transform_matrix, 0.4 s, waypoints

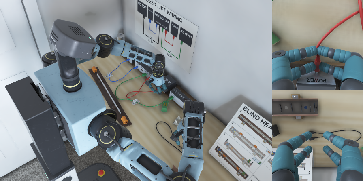R 355 -319 194, 0 0 -100, 0 100 0, 23, tips 19 -20 131, 19 20 131, -19 20 131, -19 -20 131. L 564 104 22, -3 0 -100, -5 100 0, 0, tips 19 5 108, 19 -6 107, -19 -11 107, -19 10 107. Base. Camera -169 -679 1142, 42 55 -72, 80 -60 0
right matrix: -1.000 -0.002 0.000 0.355 -0.002 1.000 0.004 -0.319 0.000 0.004 -1.000 0.194; gripper: 0.023; thumb: 0.019 -0.020 0.131; index: 0.019 0.020 0.131; middle: -0.019 0.020 0.131; ring: -0.019 -0.020 0.131
left matrix: -0.998 -0.054 -0.033 0.564 -0.054 0.999 -0.004 0.104 0.034 -0.002 -0.999 0.022; gripper: 0.000; thumb: 0.019 0.005 0.108; index: 0.019 -0.006 0.107; middle: -0.019 -0.011 0.107; ring: -0.019 0.010 0.107
base: 0.000 0.000 0.000

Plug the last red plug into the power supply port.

right matrix: -1.000 -0.002 0.000 0.356 -0.002 1.000 0.003 -0.319 0.000 0.003 -1.000 0.193; thumb: 0.019 -0.019 0.131; index: 0.019 0.020 0.132; ring: -0.019 -0.021 0.131
left matrix: -0.998 -0.055 -0.035 0.569 -0.055 0.998 -0.004 0.104 0.036 -0.002 -0.999 0.021; thumb: 0.019 -0.005 0.100; index: 0.019 0.008 0.095; middle: -0.019 0.004 0.095; ring: -0.019 -0.005 0.095
base: 0.000 0.000 -0.001
